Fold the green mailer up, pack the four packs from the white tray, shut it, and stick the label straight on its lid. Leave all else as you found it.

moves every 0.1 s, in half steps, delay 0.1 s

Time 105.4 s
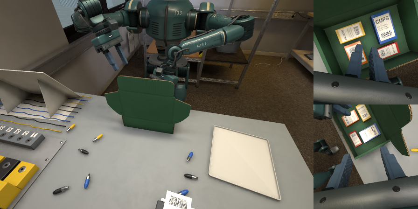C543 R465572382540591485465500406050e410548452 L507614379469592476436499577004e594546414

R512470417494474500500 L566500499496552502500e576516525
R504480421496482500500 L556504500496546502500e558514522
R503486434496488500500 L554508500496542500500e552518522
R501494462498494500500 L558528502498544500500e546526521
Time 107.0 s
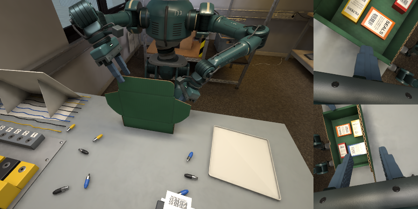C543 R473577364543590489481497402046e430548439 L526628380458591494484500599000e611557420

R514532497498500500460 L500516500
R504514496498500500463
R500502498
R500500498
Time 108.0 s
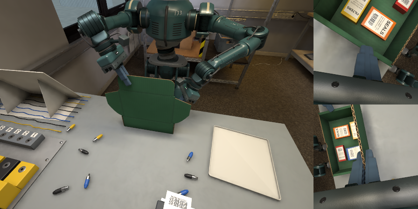C543 R475581364543590488481496402002e429550439 L526628380457590493484500599000e611557420

R500500502482500503500
R500502506463500509500e428508537
R501504510447502512500
R501506512437502513500
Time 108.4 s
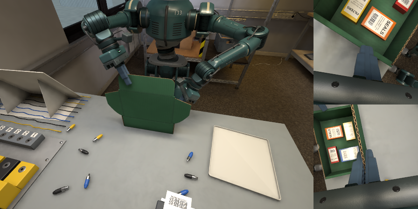C543 R475581365539587468482473405002e418552446 L526628380458590493484500599000e611557420

R501508512431502515500
R501510512429502515500
R501512510429500515500e450528552
R501514508431500515500
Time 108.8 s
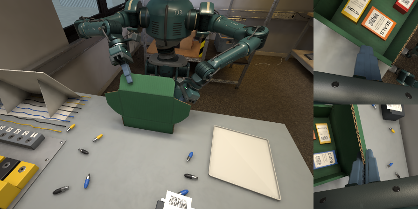C543 R475583368531564430486430430002e404558457 L526628380457590493484500599000e611557420

R500514506433500515500
R502516506435500513500e492600535
R502516502437500513500e507630540
R500514498439500512500e523642546
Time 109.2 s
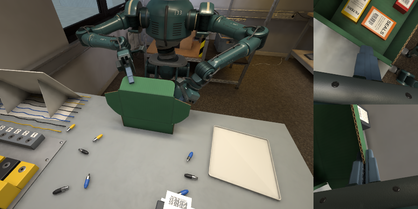C543 R476587370527523407495403475002e401577466 L526628379457590493484500599000e611557420

R500514496439502512500e540648555
R496514498445504510500e554638560
R494510500464504507500e541590543
R496502498492504501500e515526511
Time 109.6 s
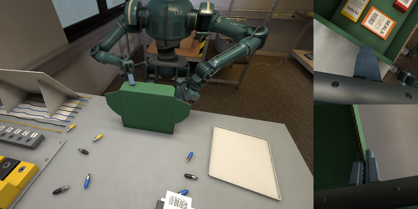C543 R476589371527495404501400506002e409602477 L526628379457590493484500599000e611557420

R498490494522504494500
R497484492543502491500
R500482494551502488500
R500484494555500488500
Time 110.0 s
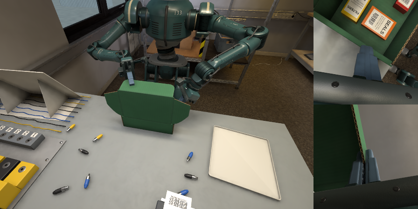C543 R476586370526524406496404474002e404589469 L526628379457590493484500599000e611557420

R499484492561500486500
R497484490565500485538e511436453
R500486494553500488500e521464460
R502490496539500491539
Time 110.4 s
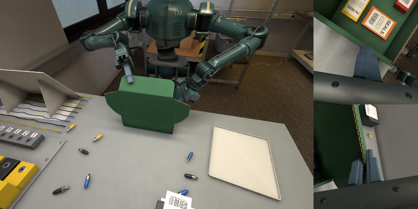C543 R475583369529556422488421439014e406575459 L526628379457590493484500599000e611557420

R498492502524500494500
R495486510512500497500
R493490511
R496496504
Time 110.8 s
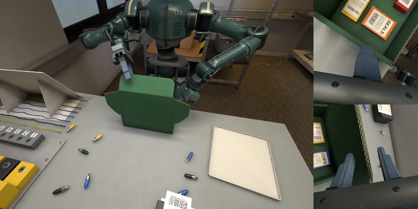C543 R474581371531564429487429431044e406572457 L526628379457590493484500599000e611557420

R500500500
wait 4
R500500496
hold
hold
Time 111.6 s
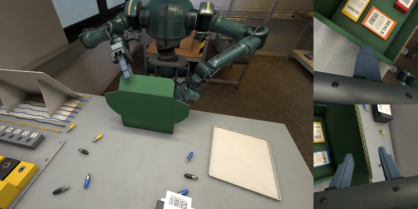C543 R474581370531564429487429431044e406572457 L526628379457590493484500599000e611557420

hold
R484474525506500498500 L504468500
R465448551512500495504 L508424497500504498540
R449450546524498492500e477480520 L513398487498510504540e517462511
R446474524533498490500e487472509 L523410480500516506540e515472511
